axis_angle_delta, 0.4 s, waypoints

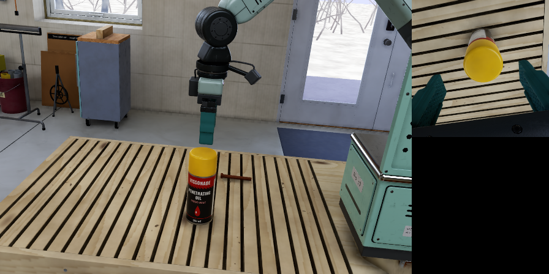R 55 452 230, -1 0 -100, -100 -1 1, 94. Camera -751 414 550, 92 5 -39, 8 -99 7

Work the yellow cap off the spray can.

position: -0.2 0.3 -1.7; rotation: -0.16 -0.34 -0.93 0.2
